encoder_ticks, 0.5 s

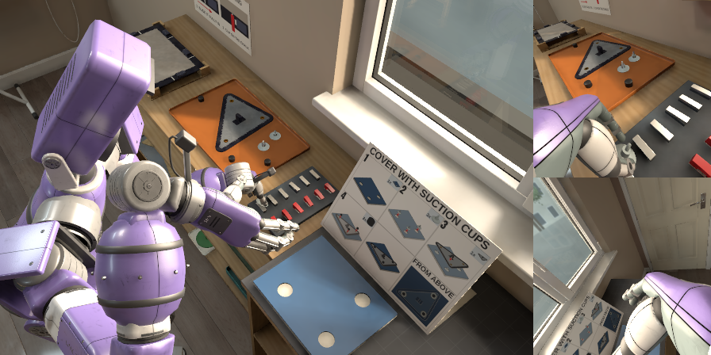R joints 126 50 -44 122 -99 108 -46, 438 -141 568, 45 67 -59, 68 -69 -25, 96, tips 15 -12 123, 21 106 124, 4 106 125, -13 107 122. L joints 25 0 -1 117 -31 -109 104, 419 272 42, 38 -9 -92, 30 -93 22, 15, tips 15 -26 124, 15 -69 126, 6 -43 75, -10 -40 66. Torso joints 465. Base. Camera 448 -601 1195, -1 64 -77, 100 0 -1
3477,2617,1546,3437,919,3280,1528,96,15,-12,123,21,106,124,4,106,125,-13,107,122,2332,2053,2034,3376,1700,803,3233,15,15,-26,124,15,-69,126,6,-43,75,-10,-40,66,465,0,0,2048

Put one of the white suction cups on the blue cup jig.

3477,2617,1546,3437,919,3280,1528,96,15,-12,123,21,106,124,4,106,125,-13,107,122,2332,2060,2031,3370,1708,805,3242,9,15,-30,124,15,-64,126,6,-43,74,-10,-40,66,465,0,0,2048
